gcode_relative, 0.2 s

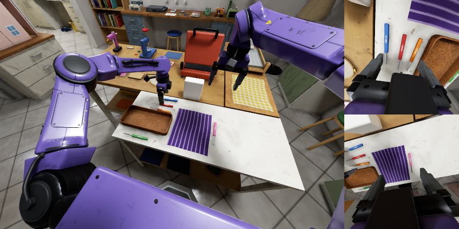R 570 -61 280, 0 0 -100, 0 -100 0, 94. L 601 231 87, -1 0 -100, -100 -9 1, 94. Base. Camera 121 23 595, 57 18 -80, 31 -95 0

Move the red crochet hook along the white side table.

T2 G91 G1 X0.0 Y-0.5 Z0.2 A-0.1 B-0.1 C0.3 S94.0
